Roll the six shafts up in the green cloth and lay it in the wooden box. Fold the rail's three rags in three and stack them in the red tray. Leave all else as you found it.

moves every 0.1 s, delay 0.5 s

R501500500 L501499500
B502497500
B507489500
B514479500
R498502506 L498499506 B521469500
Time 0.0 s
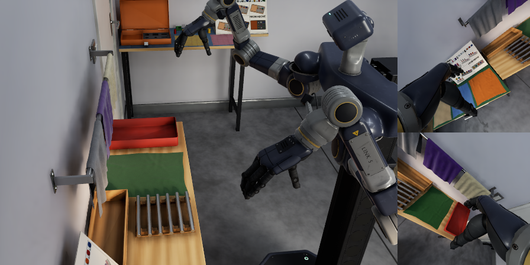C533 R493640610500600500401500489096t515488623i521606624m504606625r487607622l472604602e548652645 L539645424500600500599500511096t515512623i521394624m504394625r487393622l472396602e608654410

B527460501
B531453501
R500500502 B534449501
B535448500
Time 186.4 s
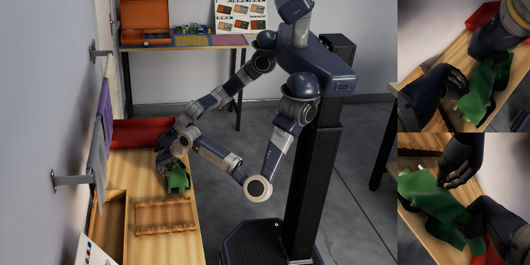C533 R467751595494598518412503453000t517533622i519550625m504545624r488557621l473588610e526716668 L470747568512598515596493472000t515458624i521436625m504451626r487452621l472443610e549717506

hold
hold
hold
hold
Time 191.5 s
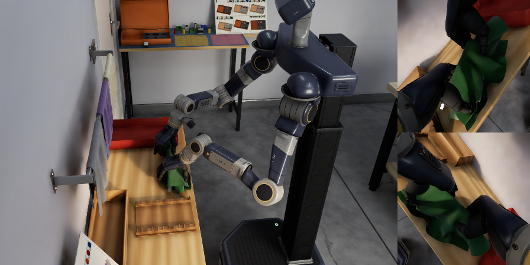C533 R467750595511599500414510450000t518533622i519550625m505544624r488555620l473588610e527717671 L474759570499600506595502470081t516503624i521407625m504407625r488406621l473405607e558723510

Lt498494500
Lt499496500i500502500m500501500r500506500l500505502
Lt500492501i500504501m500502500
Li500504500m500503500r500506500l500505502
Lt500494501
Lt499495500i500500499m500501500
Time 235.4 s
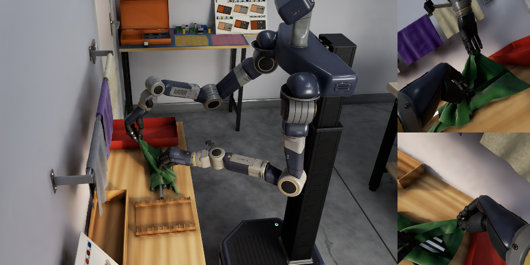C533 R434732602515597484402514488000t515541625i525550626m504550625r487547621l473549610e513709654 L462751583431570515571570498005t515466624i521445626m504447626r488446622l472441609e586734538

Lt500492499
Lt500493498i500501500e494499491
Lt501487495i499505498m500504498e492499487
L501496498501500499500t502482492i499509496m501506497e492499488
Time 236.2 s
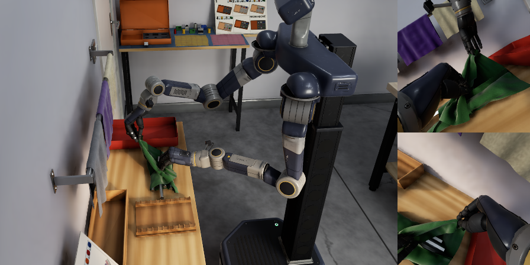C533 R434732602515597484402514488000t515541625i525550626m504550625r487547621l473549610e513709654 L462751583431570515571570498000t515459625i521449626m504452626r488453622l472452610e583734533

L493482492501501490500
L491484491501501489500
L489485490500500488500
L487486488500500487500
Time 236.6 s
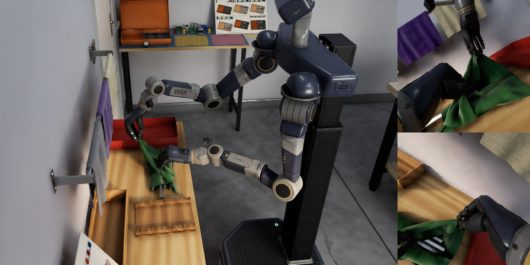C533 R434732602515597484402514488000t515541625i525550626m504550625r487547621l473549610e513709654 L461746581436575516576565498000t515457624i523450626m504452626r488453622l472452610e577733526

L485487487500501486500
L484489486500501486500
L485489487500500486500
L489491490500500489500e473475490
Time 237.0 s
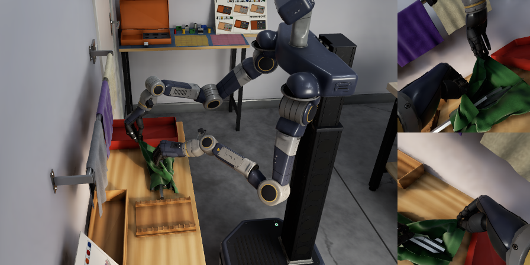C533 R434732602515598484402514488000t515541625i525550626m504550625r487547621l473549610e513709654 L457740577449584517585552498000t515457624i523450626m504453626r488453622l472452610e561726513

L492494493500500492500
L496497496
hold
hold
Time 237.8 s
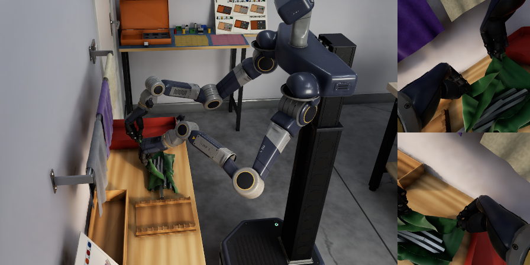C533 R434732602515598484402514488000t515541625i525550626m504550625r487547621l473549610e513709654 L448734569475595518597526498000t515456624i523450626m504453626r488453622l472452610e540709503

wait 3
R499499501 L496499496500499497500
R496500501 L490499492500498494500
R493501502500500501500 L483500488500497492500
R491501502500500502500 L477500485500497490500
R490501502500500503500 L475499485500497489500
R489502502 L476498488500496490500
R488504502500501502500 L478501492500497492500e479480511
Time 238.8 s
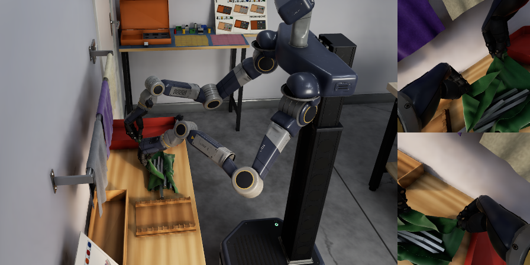C533 R433732603515597484402514488000t515541625i525550626m504550625r487547621l473549610e513708654 L446733568479596517598522499000t515456624i523450626m504453626r488453622l472452610e538707503

R486507501 L479505495500498494500e481483513
R484511500500500501500 L479509496500498495500
R483513500 L479513496500498495500
R484514501500500501500 L481514496500499495500
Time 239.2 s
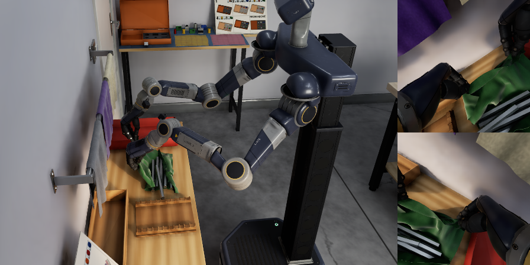C533 R428734603513598484401511488000t515541625i525550626m504550625r487547621l473549610e512707653 L436734561493598517600506504000t515456624i523450626m504453626r488453622l472452610e528699506

R486513501 L483514497500499496500
R489509501 L488511498500499497500
R493506500 L493508499
hold
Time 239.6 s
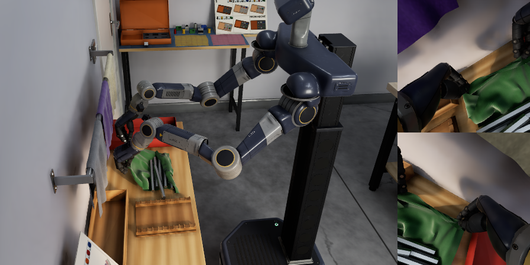C533 R421738603512598484401510489000t515541625i525550626m504550625r487547621l473549610e509704651 L427738559502598518600496507000t515456624i523450626m504453626r488453622l472452610e521692512

R501500500500500501500
hold
hold
R501500501 L501500500
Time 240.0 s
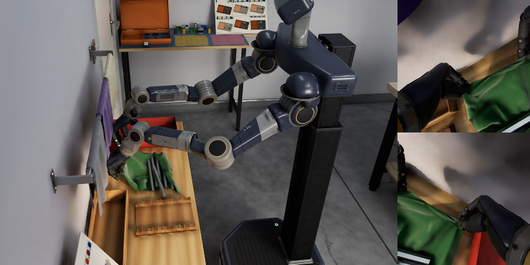C533 R416743603511598484401510489000t515541625i525550626m504550625r487547621l473549610e507701648 L421743558508598518599491508000t515456624i523450626m504453626r488453622l472452610e516690520

R499503501 L498503500500499499500
R497507502500500499500 L494507500
R495512502 L490512501500499499500
R494516502500500498500 L488516501500499498500
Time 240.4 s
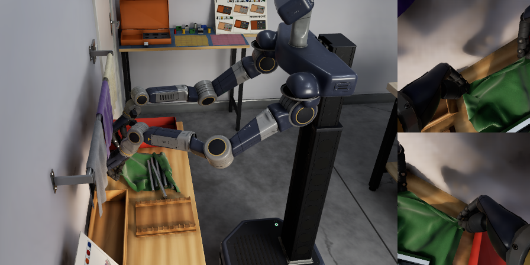C533 R415744603511598484401509489000t515541625i525550626m504550625r487547621l473549610e507702648 L421743558507598518599491508000t515456624i523450626m504453626r488453622l472452610e516690520

R494517502500500498500 L488517502500499498500
R494516503500500498500 L492512501500499499500
R496510502 L499505500
hold
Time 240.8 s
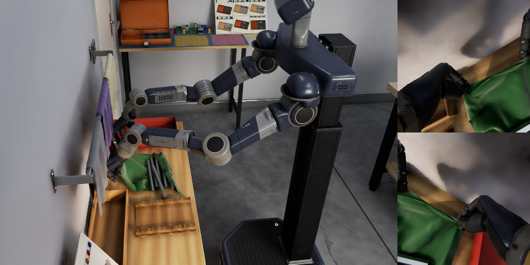C533 R414747604512598484401510489000t515541625i526550626m504550625r487547621l473549610e506700647 L418747558508598518599490509000t515456624i523450626m504453626r488453622l472452610e514688525

hold
hold
hold
L503499500
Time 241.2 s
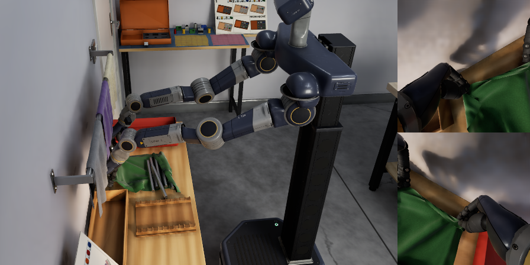C533 R411754605515597484402513488000t515541625i526550626m504550625r487547621l473549610e503695643 L413753559511598519599487510000t515456624i523450626m504453626r488453622l472452610e510683539

Rt502519492i494488495m501496498r500501501l499501500 Lt501484494i498508497m501504497r500499500l500498500
Rt501506497i496498499m500505500r499509501l498507501 Lt501497498i499499499m500493499r499490501l498491501
Rt500487500i498513501m500514501r499519502l498521501 Lt500514500i499484500m500482500r499480501l498480501
Rt501478500i500520500m500518500r500527501l500523500 Lt500522501i499478500m500476500r499477501l500479500
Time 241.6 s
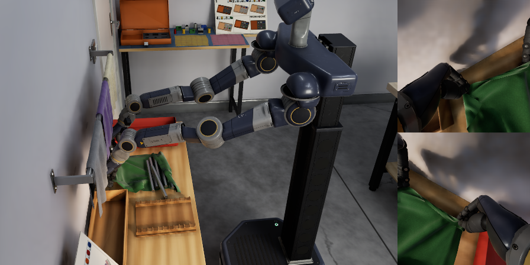C533 R411754604515598484402513488000t515541625i526550626m504550625r487547621l473549610e503695642 L413753559510598519599488510000t515456624i523450626m504453626r488453622l472452610e510683539

Rt501477500i499522499m500519500r501518500l501516499 Lt500523500i499480499m500482500r501486499l502482499
Rt500488500i499513499r501509498l502507499 Lt500514500i499488499m500489499r501492499l503492499
Rl501505499 Lr501495499l501495499
Rm500501500 Lm500498500
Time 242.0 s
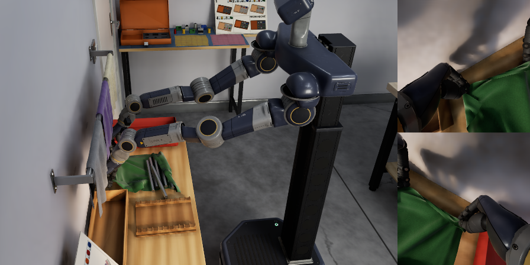C533 R411754604515598484402513489000t514540624i522554626m504556625r486556622l471558611e503695643 L413753559510598518599488510000t515459624i522446627m504445625r487443623l470442611e510683539

hold
hold
hold
hold
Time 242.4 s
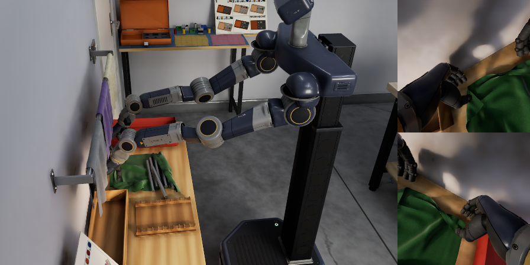C533 R411754604515598484402513489041t515519624i521574625m504575625r487575621l472575610e503695643 L413753559510598518599488510040t515480624i521426625m504426625r488427622l473425610e510683539

R502496500500500501500 L503496499500499502500
R501490500500500505500 L502489499500499505500
R500483500500500508500 L502483499499500508500
R500478500499500509500 L503478500499501509500
R502476500499500508500 L505476501500501508500e506503475
R507478499 L510477501
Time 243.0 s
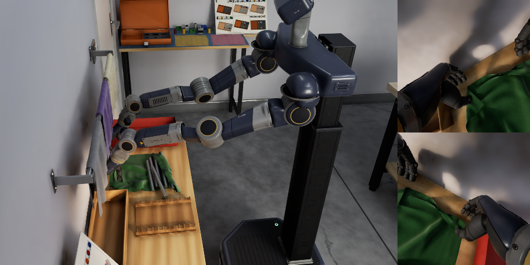C533 R411754604515598484401513488040t515519624i521574625m504574625r487575621l472577609e503696643 L413752559510598518599488510041t515481625i521425625m504425625r488425622l472423609e511684537

R513479496499498500500 L517479500501501500500
R520480495499497499500e503505509 L524480499501502498500
R525481494500497498500 L530481499501503498500
R526482493500497498500 L532483500501504498500
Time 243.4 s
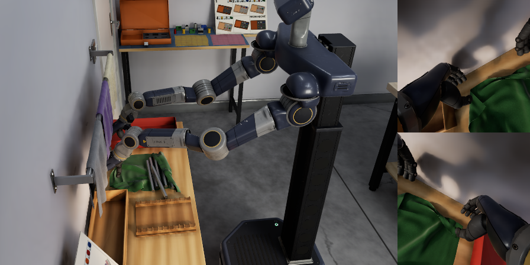C533 R410747604503598483401501489040t515519624i521574625m504574625r487575621l472577609e507702648 L413745558499599517599499510041t515481625i521425625m504425625r488425622l472423609e514688524

R524485493499497498500 L530486500501504498500
R519490496499498498500 L523490499
R512494498 L514494500500502499500e504499492
R505497499500499499500 L507497500500501499500
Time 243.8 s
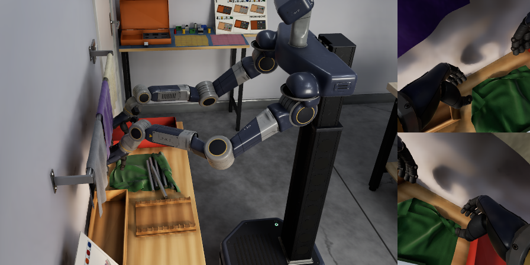C533 R416738603503598482401500486040t515519624i521574625m504574625r487575621l472577609e509705652 L420736559498598518600500509041t515481625i521425625m504425625r488425622l472423609e519690513

hold
R501499500
hold
Rt500502500i500499500r500497500l500497500 Lt500492500i500506500m500507500r500507500l500507500
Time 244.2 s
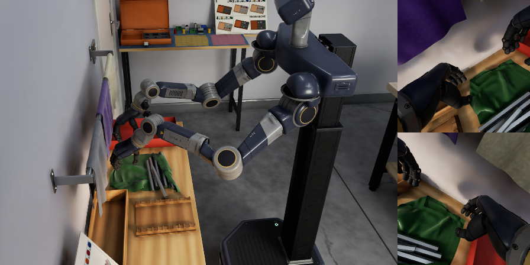C533 R425732601505598482402502483040t515519624i521574625m504574625r487575621l472577609e512708653 L432731558500598519600499504041t515481625i521425625m504425625r488425622l472423609e524692506

R502499499t500507499i500496499m500498499 L502500500500502500500t500487500i500512500m500512500r500512500l500512500
R503500498t500502500i500499500m500499500 L504500500500503500500t500487500i500512500m500512500r500512500l500512500
R506500497500499501500t501507499i500496500m500498500l500499500 L506500499500505500500t500495500i500506500m500505500r500506500l500505500
R508500496t500499500i500501500m500501500 L508500498500507500500t500495498i500503499m500502499r500505500l501505500
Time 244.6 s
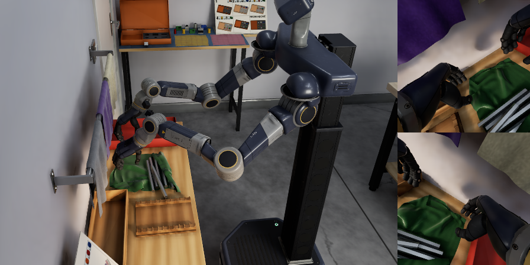C533 R426732600506598482402503482040t515519624i521574625m504574625r487575621l472577609e512707653 L432731558501598519600498504041t515481625i521425625m504425625r488425622l472423609e524692506

R509501496500499501500t500505500i500497500m500499500 L509501497500509501500t500496500i500504500m500504500
R510502495500498500500t500497500i500501500m500499500 L511501497500511501500t500495498i500503499m500502499l500503500
R511501494500498501500t500497500 L512502496500513500500t501490497i500505498m500503499
R512501493501498501500i500501500 L513502496499514500500t500501500i500499500m500501500
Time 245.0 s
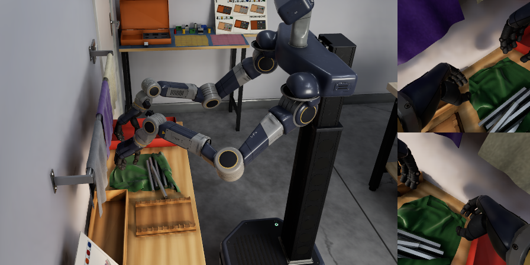C533 R426732600506598482402503482034t515523624i521572625m504573625r487572621l472575609e512708653 L433731558502598519600498501020t515470625i521436625m504436626r488436622l472434609e524692506

R513502493501498501500 L514502496499515501500t500498500i500501500m500501500
R514503492500498501500 L515503495500516501500t500493498i500504499m500503499
R514503492500498501500 L516503495500517500500t501488496i500507498e507501493
R514503492500498501500 L516503495500517500500t499505502i500497501m500500501e505499493
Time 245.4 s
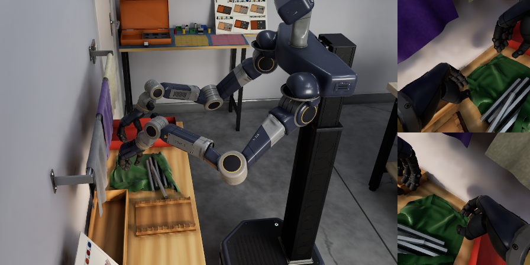C533 R429733598506598482402502480031t515526624i521570625m504572625r487572621l472574609e514710653 L437731557503598518599499488010t516465624i521441625m504440625r488440622l473439609e527694503

R515503491500498501500 L516503495500517500500t499506502i500496501m500498501
R515503491500497501500 L516504495500518500500t499508503i500497502m500499501
R514503491 L515503495499518501500i500500501
R513504492501498501500 L515503495499517501500
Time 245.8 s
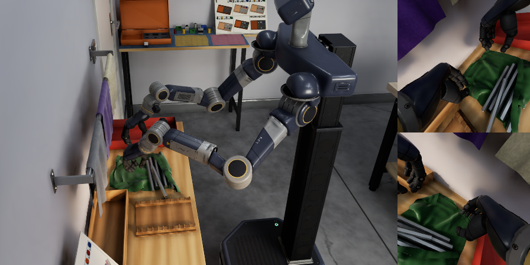C533 R435734594504598483403500477035t515522624i521571625m504572625r487572621l472574609e518714653 L443733555507598516593500463000t516457622i521444624m504442624r488441622l472439609e532696499

R513504492501498501500 L515504496500517500500
R513504492500498501500 L514504496500516500500
R512504493500498501500 L512504496500515500500
R511504493500498501500 L511504496500514500500
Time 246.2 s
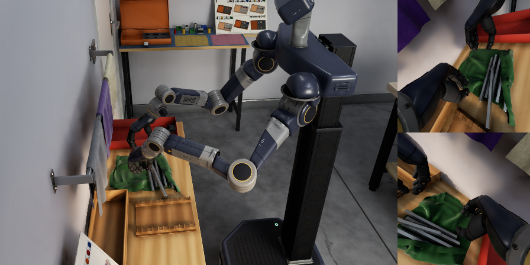C533 R441736591503598483404498473035t515522624i521571625m504572625r487572621l472574609e521717653 L450735553510599514580500440007t515463624i521441625m504442625r488441622l472439609e534697497

R509504494500498501500 L509504497499513500500
R507505494500498501500 L508505497499512500500
R506507495 L507506498500512500500
R507509495499499500500 L507507498500511500500
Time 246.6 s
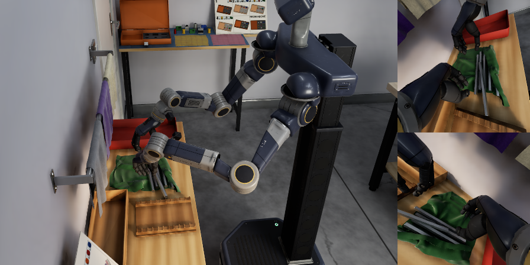C533 R447738587502599484404497471035t515522624i521571625m504572625r487572621l472574609e524719652 L456736551512599510562500422008t515465625i521442625m504442625r488441622l472439609e535698497

R507510495499498500500 L506508497500511499500
R506510495500498501500 L506509497500511499500e493494503
R505511496 L505509498500510500500e494496503
R504510496500499501500e502501502 L505507499500508501500
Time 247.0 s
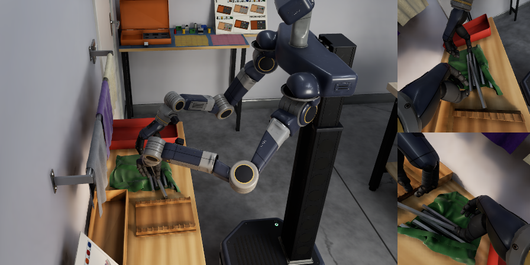C533 R450740584501599484405496468035t515522624i521571625m504572625r487572621l472574609e526721652 L459739549514599507546500411008t515465625i521442625m504442625r488441622l472439609e534698498

R503507497 L504505499500505500500
R502503499 L502503499499503500500
R502501500
hold
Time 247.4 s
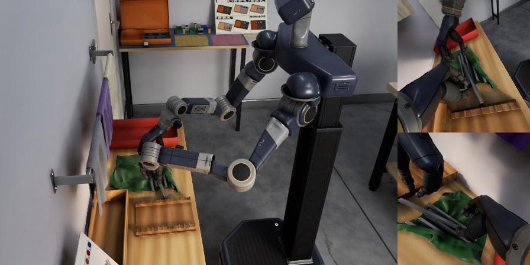C533 R452745582501599484406495466035t515522624i521571625m504572625r487572621l472574609e529723651 L462743548515599505530500405008t515465625i521442625m504442625r488441622l472439609e532696499

L501500501500500500500
hold
R501500501
R501503501 L502499500
